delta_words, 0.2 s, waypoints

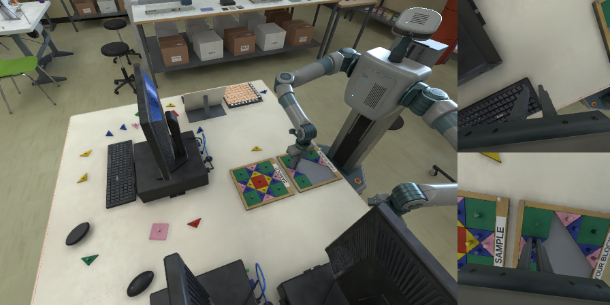R 365 933 699, 1 100 0, 94 -1 33, 11. L 589 869 335, 0 100 0, -2 0 100, 26. Base. Camera 959, 0 76 65, 100 0 0

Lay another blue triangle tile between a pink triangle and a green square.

R right 0 tipaway 0 open 6 L right 0 cw 1 B500500500
